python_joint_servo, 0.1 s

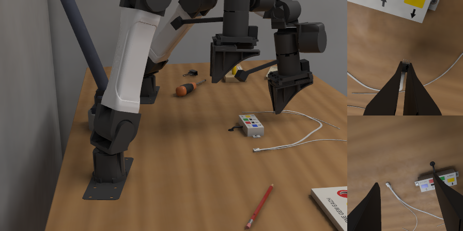R joints 42 18 75 90 91 39, 268 -81 157, -4 -6 -100, -6 100 -5, 75. L joints 32 43 65 66 96 46, 430 49 33, 15 4 -99, -24 97 0, 9. Camera 266 -1251 446, -7 95 -31, 100 7 -2
right.servo_j([0.729, 0.322, 1.315, 1.571, 1.587, 0.675])
right.gripper.move(0.075)
left.servo_j([0.567, 0.749, 1.127, 1.160, 1.682, 0.806])
left.gripper.move(0.009)

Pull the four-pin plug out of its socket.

left.servo_j([0.567, 0.749, 1.127, 1.156, 1.682, 0.804])
left.gripper.move(0.006)
